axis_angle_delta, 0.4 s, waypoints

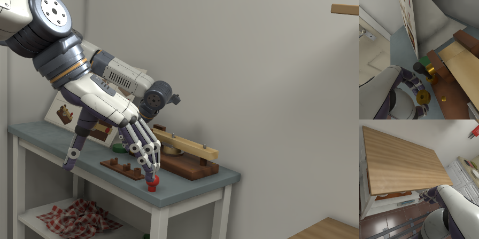R 489 -281 1161, 0 0 -100, 100 0 0, 96, tips 15 -12 123, 21 106 124, 4 106 125, -13 107 122, -28 104 102. L 473 555 923, 0 0 -100, 74 -67 0, 23, tips 15 -27 124, 23 -66 125, 7 -63 125, -10 -40 58, -21 -40 52. Base. Camera 562 -963 1409, 3 97 -24, 100 -1 8

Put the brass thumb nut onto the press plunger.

right position: 0.0 -0.1 0.0
left position: 6.8 -0.8 6.8; rotation: 0.01 0.02 -1.00 13.3; gripper: 0.7; thumb: 0.2 -1.7 -0.4; index: -0.1 1.0 -0.2; middle: -0.1 0.6 -0.3; ring: -0.1 -0.1 -0.1; little: 0.0 -0.1 -0.1
base: 0.0 0.0 0.0
